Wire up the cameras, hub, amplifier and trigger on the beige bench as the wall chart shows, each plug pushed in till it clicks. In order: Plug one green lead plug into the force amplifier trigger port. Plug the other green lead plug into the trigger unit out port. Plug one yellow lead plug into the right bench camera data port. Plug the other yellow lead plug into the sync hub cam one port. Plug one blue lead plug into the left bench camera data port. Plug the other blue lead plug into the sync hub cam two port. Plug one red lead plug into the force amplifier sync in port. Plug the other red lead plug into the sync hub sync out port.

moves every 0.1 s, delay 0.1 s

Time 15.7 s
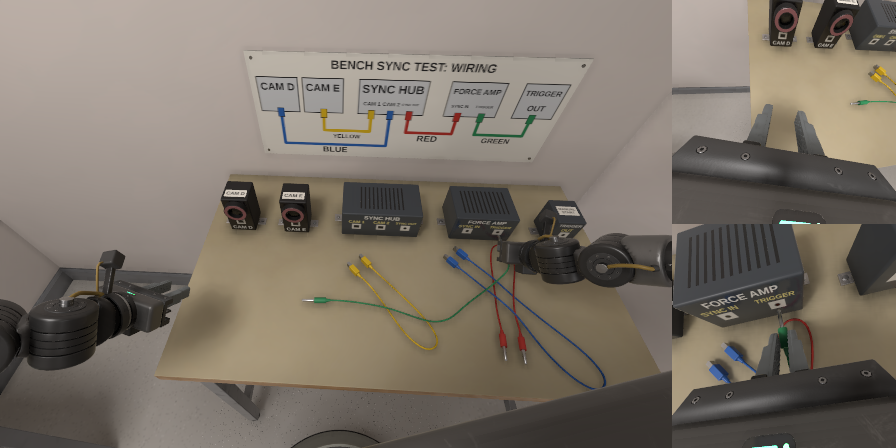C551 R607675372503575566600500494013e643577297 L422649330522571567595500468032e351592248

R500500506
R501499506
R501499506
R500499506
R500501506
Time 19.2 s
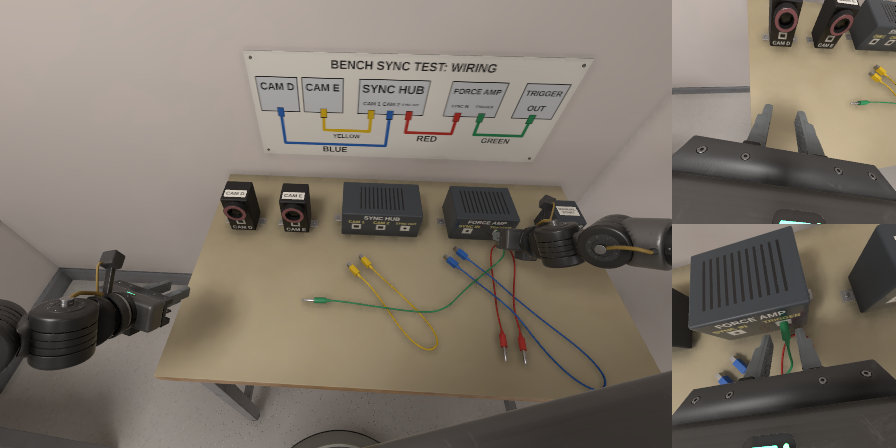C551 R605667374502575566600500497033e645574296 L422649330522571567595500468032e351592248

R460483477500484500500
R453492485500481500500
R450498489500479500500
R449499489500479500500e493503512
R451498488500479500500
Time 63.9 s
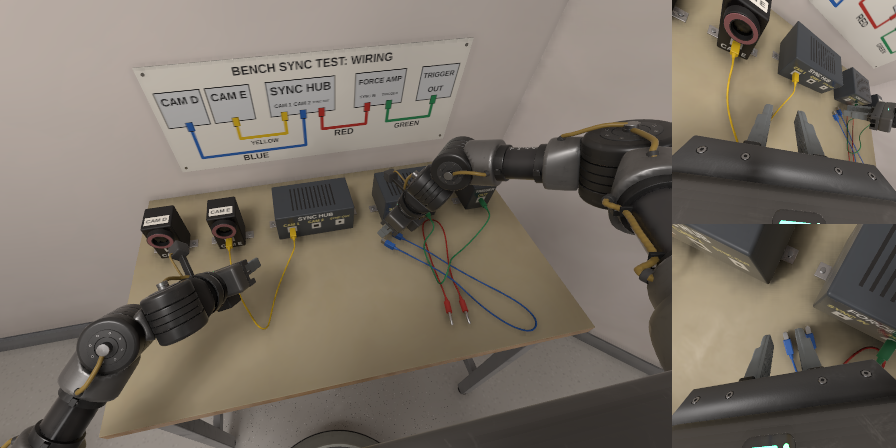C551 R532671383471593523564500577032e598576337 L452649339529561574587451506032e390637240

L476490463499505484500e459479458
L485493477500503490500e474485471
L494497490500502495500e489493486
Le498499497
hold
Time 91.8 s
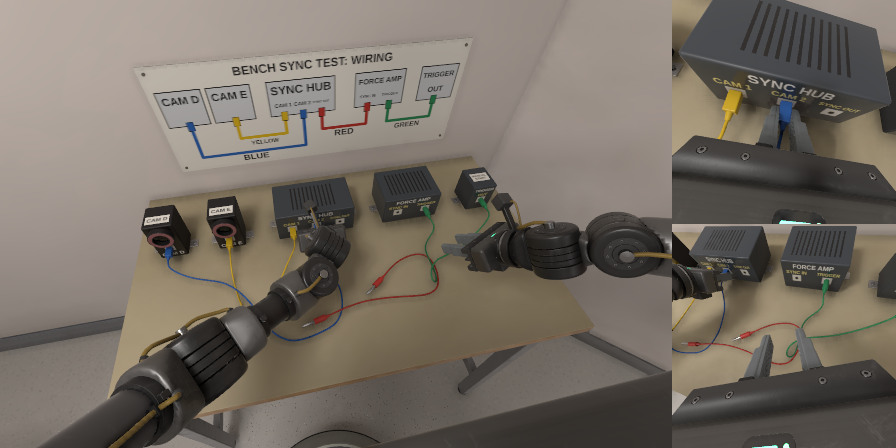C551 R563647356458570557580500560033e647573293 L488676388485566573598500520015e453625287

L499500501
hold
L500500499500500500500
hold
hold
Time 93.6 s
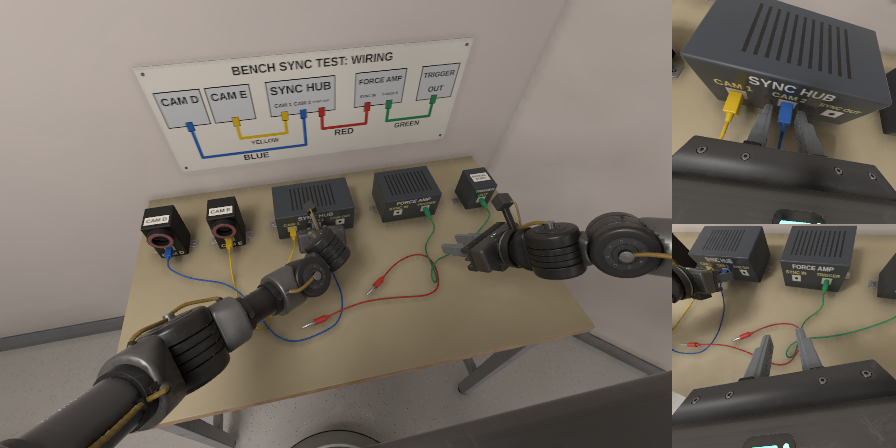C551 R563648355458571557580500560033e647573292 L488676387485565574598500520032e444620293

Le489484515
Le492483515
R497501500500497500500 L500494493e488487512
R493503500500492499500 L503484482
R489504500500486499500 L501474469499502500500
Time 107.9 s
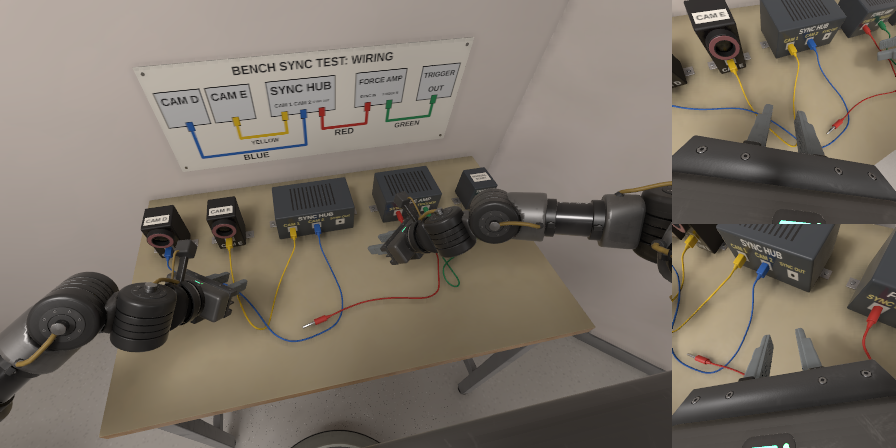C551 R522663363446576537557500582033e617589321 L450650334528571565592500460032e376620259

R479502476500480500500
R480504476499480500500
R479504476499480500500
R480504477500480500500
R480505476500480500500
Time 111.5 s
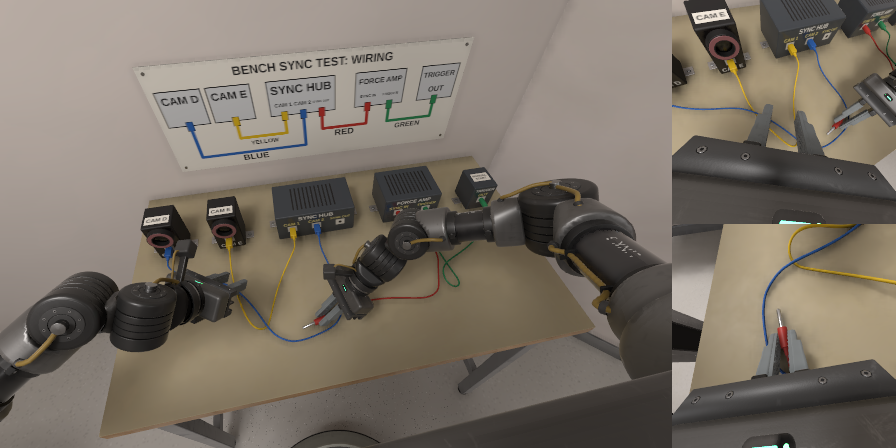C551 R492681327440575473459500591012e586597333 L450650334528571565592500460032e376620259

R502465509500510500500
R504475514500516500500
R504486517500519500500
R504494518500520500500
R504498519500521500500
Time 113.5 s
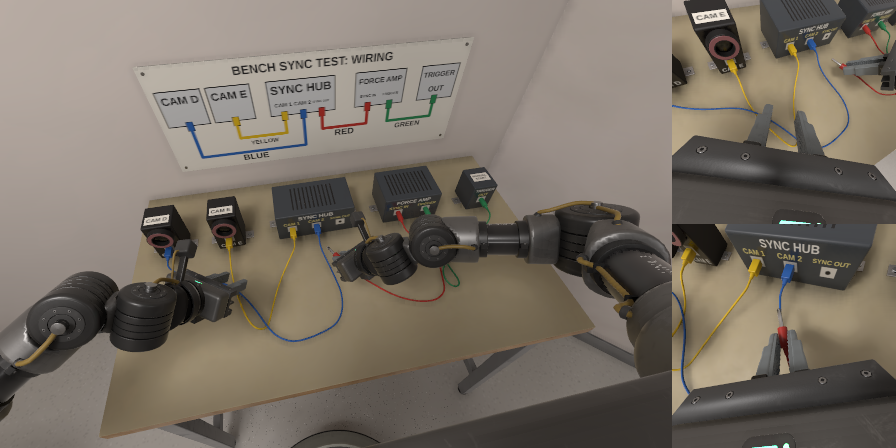C551 R503670362461576553581501559012e596604325 L450650334528571565592500460032e376620259

R508502517501521500500
R507502517500521500500
R508504519500520500500
R506505521500519500500
R503508524500513500500
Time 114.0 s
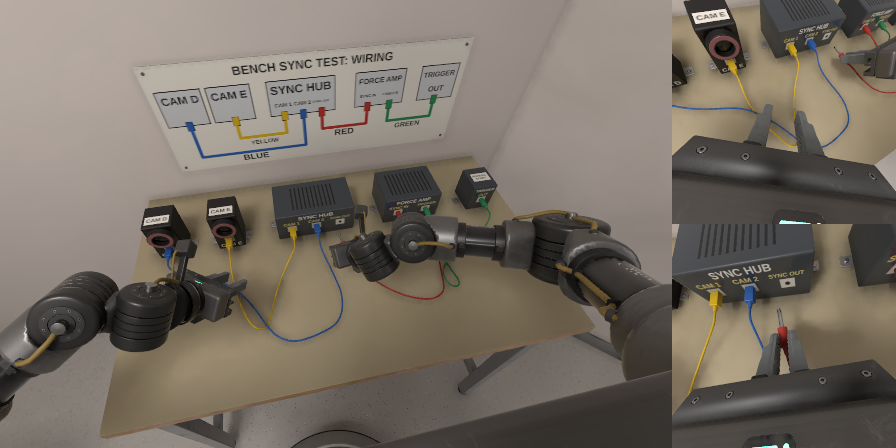C551 R507672372482575563596501527012e588609324 L450650334528571565592500460032e376620259

R499508525500507499500
R498506519
R498503509500501500500
hold
hold
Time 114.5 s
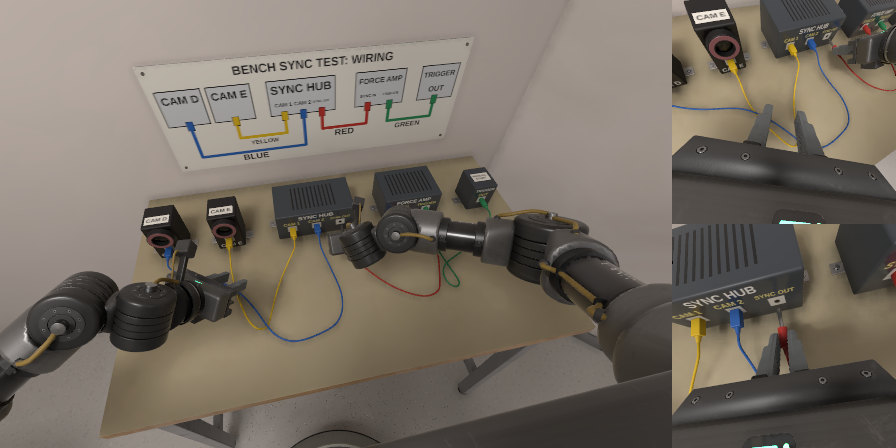C551 R507675379487576564598500520012e583609326 L450650334528571565592500460032e376620259

hold
R500500500
hold
R500500502
R499499504
R499499505
R498499506
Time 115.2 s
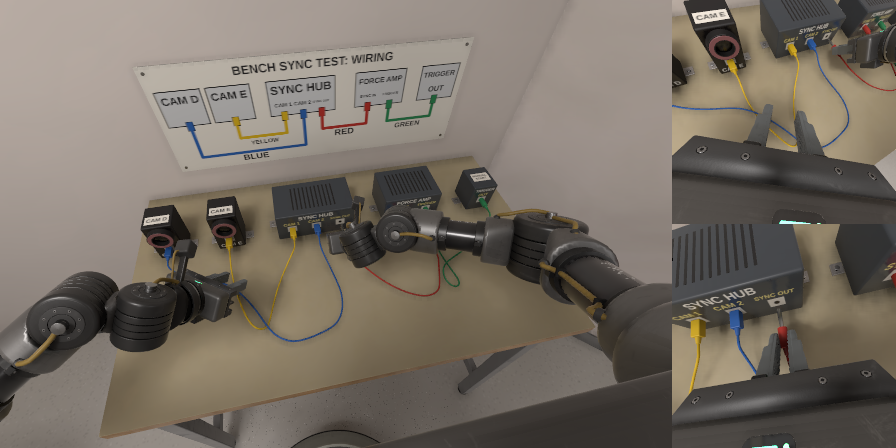C551 R506674380487576564598500520012e583609326 L450650334528571565592500460032e376620259

R499500506
R498500506
R498500505
R499499505
R499499506
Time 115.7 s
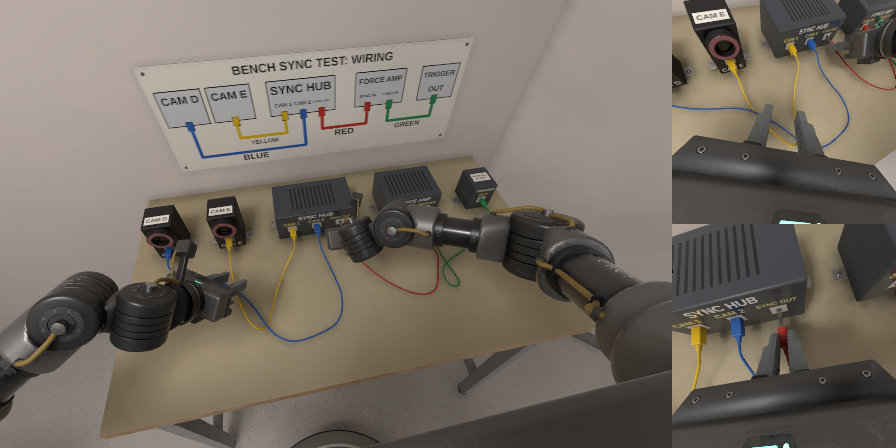C551 R506675383487576564598500520012e581609327 L450650334528571565592500460032e376620259

R499500506
R499500506
R499500506501500500500
R499500507
R498500508
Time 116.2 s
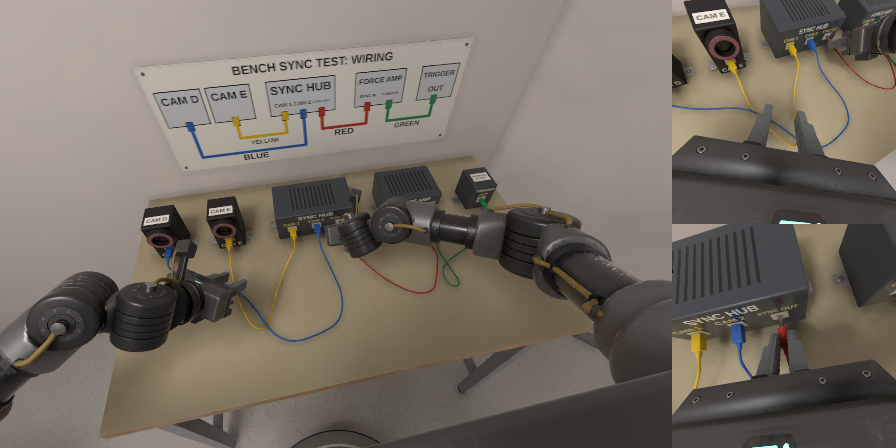C551 R505675386487576564598500520012e580608328 L450650334528571565592500460032e376620259

R498500508
R499500508
R498500509
R498500511
R498500513
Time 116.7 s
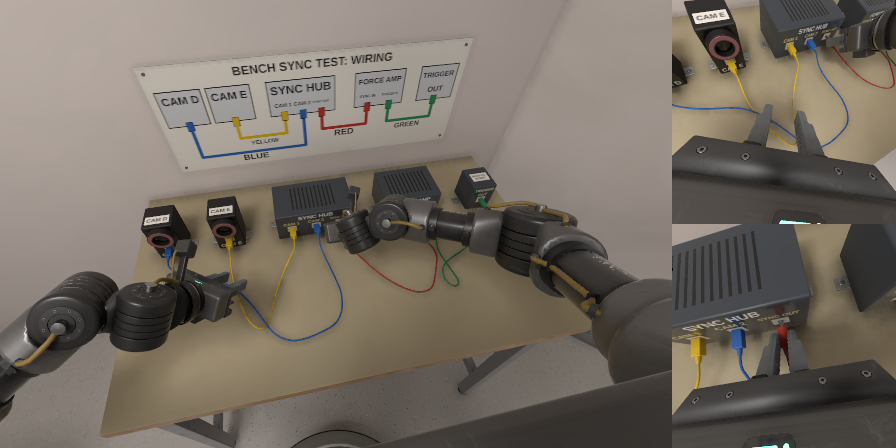C551 R504675388487576564598499520012e578607329 L450649335528571565592500460032e376620260

R498500513
R498500511
hold
hold
hold
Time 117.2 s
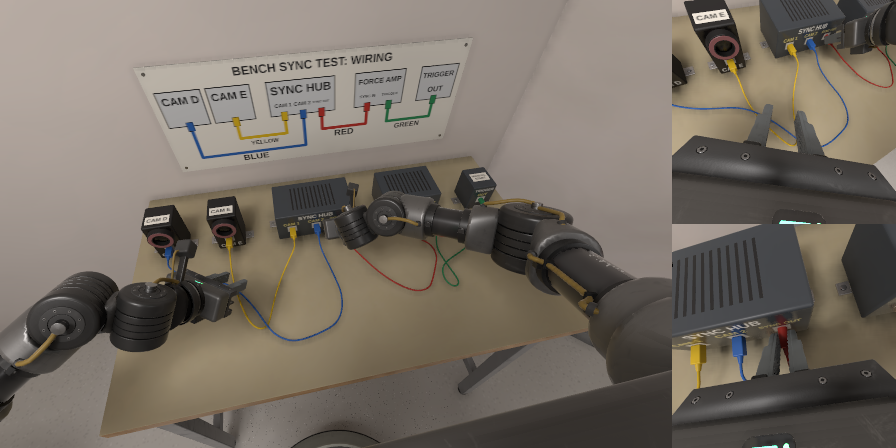C550 R504675391487576564598500520012e577607330 L450649335528571565592500460032e376620260

R499500505
R500500502501500501520
hold
hold
hold
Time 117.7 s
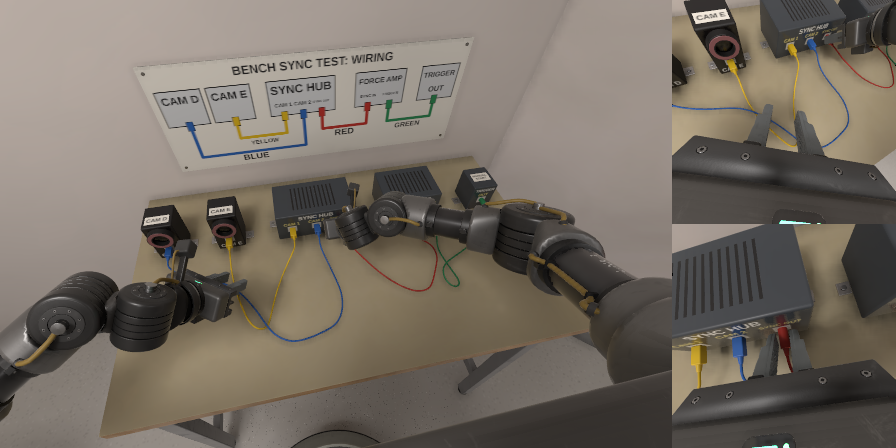C551 R504675390487576564598500520025e578607329 L450650334528571565592500460032e376620259

hold
R501499499
R501500499
hold
hold
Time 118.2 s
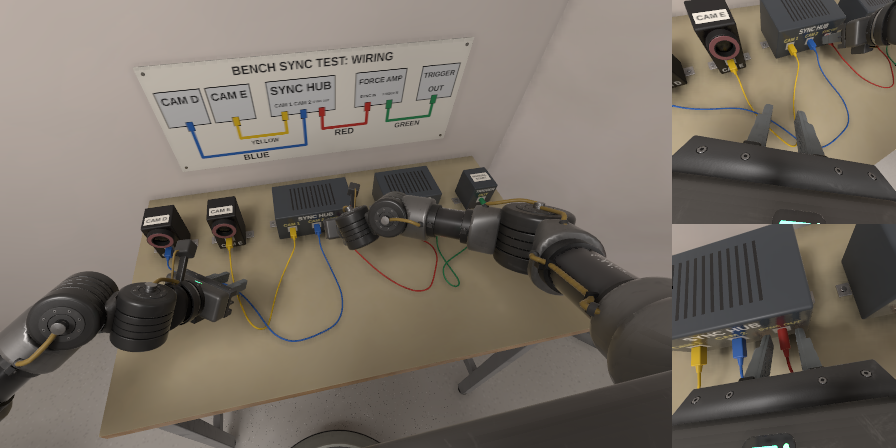C551 R504674390487575564598500520032e578607329 L450650334528571565592500460032e376620259

R499500500
hold
hold
R502488489 L500500500500500500540
R504475478500501500540 L500500500500500500540
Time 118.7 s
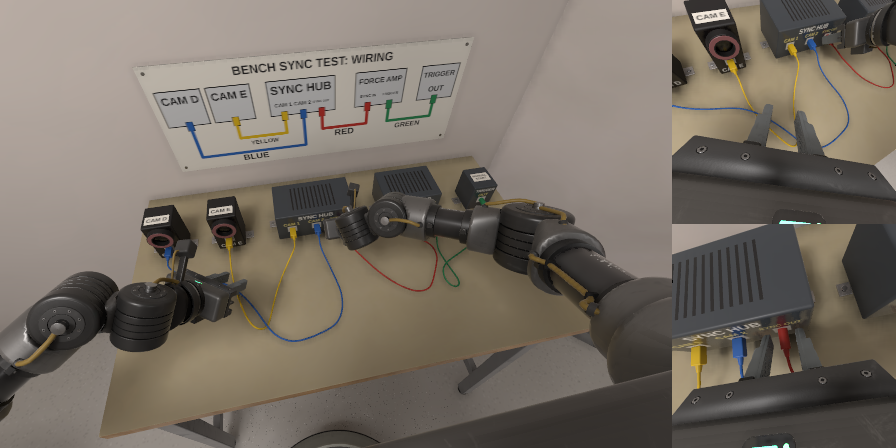C551 R504673389487575564598500520032e579607328 L450650334528571565592500460032e376620259

R506464468500501500540 L500499499500500500540
R507462466500500500540 L500499499500500500540
R506469473500500500540 L500500500500500500540
R504480483500500499540 L500500500500500500540
R502487488500500499533e488517488 L500500500500500500537
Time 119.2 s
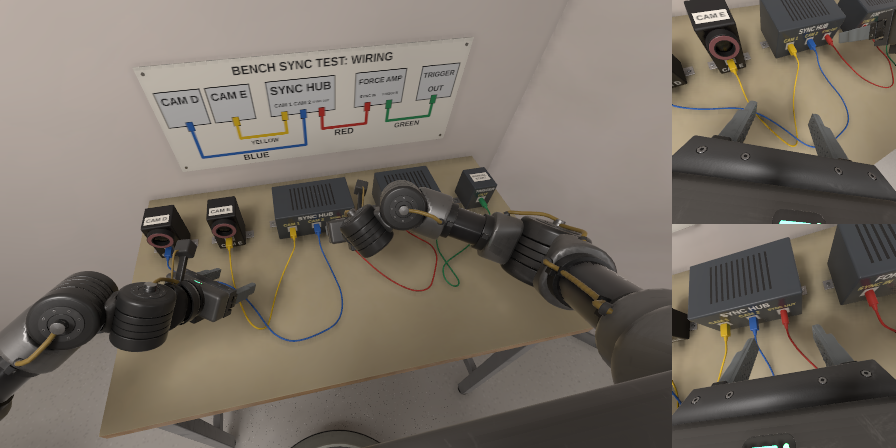C551 R507658375486575565598500520091e582613324 L450650334528571565592500460088e376620259

R499486489500500500500e478532475
R499485488e464551458
R500486488501500500500e451559439
R504487486e438555427 L500500500
R508484481500502499500e429543424
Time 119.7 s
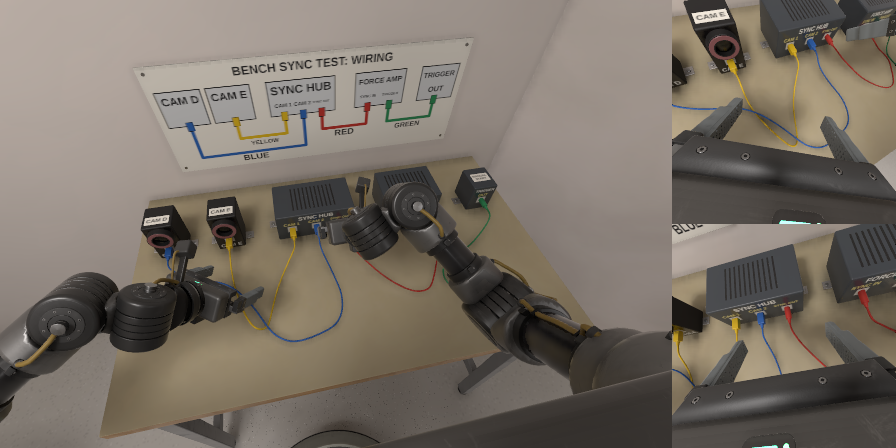C551 R507651370485575565598501522110e569630308 L450650334528571565592500460110e376620259

R509482478e436525435
R507486483e462510461
R504493492500501499500e487503486
R502499500e500500499
hold
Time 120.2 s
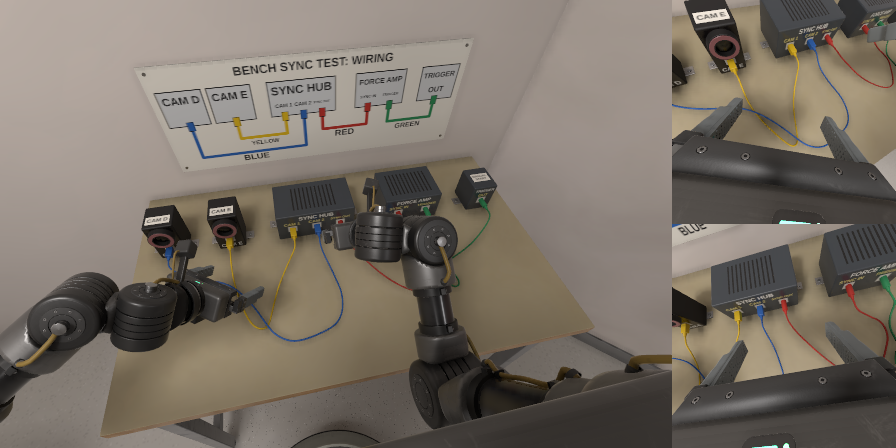C551 R510646363487575564598500520110e545642283 L450650334528571565592500460110e377621259

hold
hold
hold
hold
hold
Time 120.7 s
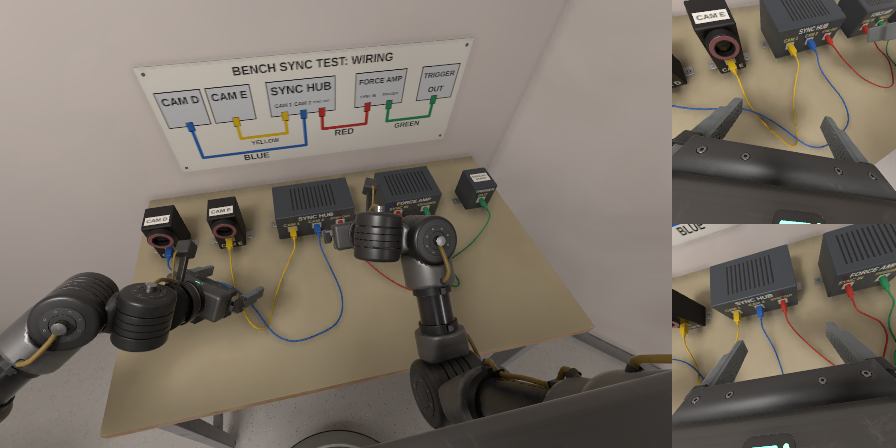C551 R510646363487575564598500520110e545642283 L450650334528571565592500460110e377620259

L500500500
hold
hold
hold
hold
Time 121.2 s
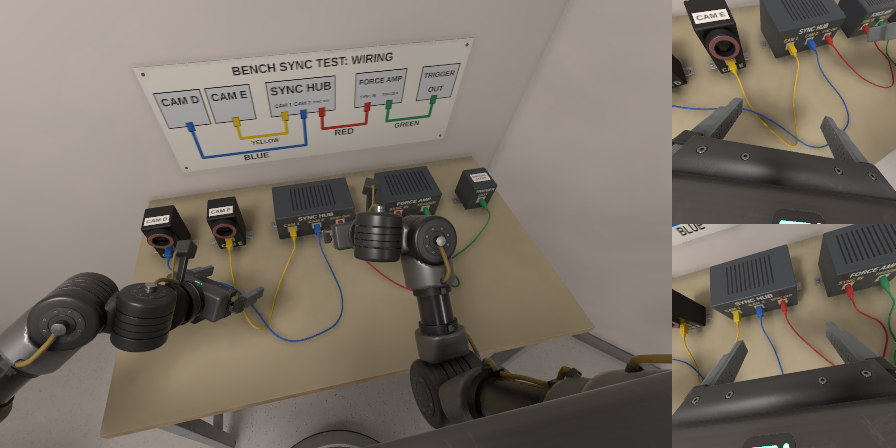C551 R510646363487575564598500520110e545642283 L450650334528571565592500460110e376620259

hold
hold
hold
hold
hold
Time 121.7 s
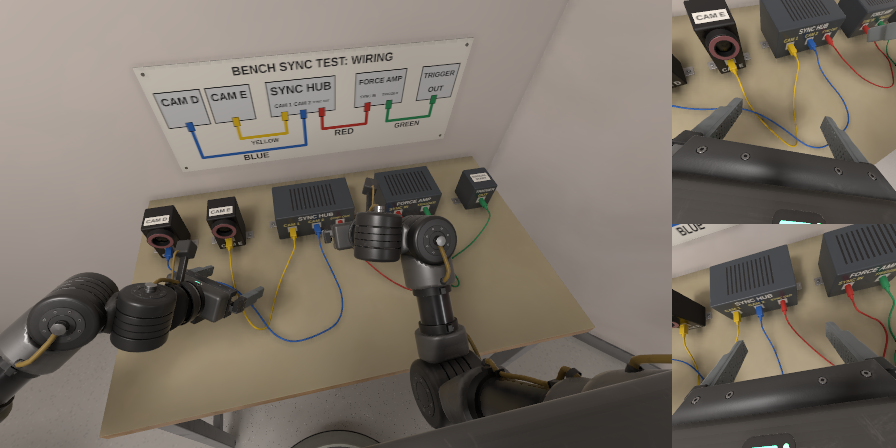C551 R510646363487575564598500520110e545642283 L450650334528571565592500460110e376620259

done
